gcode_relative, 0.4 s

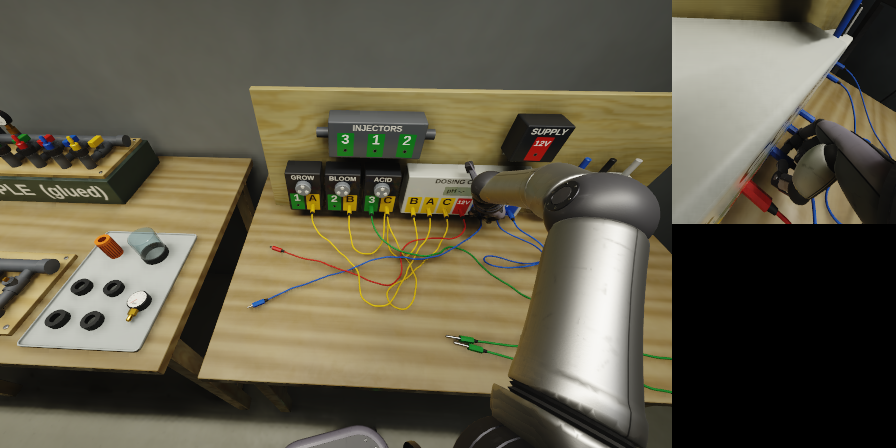R 559 -514 56, 41 9 -91, -18 -97 -17, 0, tips 11 31 89, 15 49 93, 6 38 53, -8 37 47. Base. Head -12 48. Camera 123 -20 603, 66 -14 -74, -21 -98 0

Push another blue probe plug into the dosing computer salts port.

G91 G1 X-0.8 Y-1.8 Z-4.2
